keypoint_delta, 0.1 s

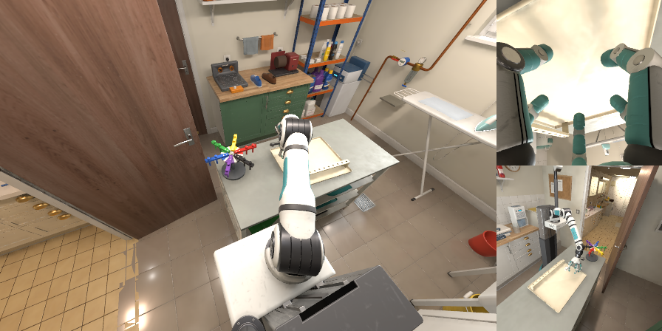R 291 845 807, 37 92 14, 77 -39 51, 95, tips 0 -61 146, 51 -16 147, 31 43 147, -31 42 147, -51 -16 147. Base. Camera 933, 0 78 63, 100 0 0

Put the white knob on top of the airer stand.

R507500489506493499472517493t500508500i489503500m493490500r507490500l512503500 B500500500
